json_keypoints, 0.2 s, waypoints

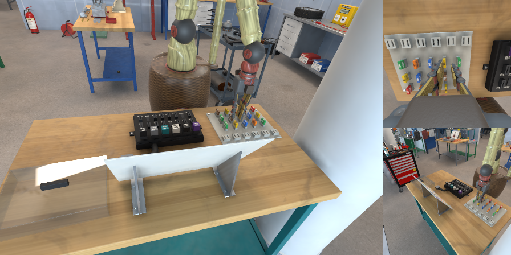R 421 223 83, 1 -1 -100, 13 -99 2, 20. Camera 1174 -132 606, -77 16 -61, 13 99 9
{"arm": {"points": [419.0, 225.1, 203.3, 418.0, 243.1, 83.0, 423.3, 203.6, 83.7]}}

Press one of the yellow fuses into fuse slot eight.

{"arm": {"points": [417.2, 231.6, 184.4, 415.8, 251.7, 64.4, 421.1, 212.3, 64.4]}}
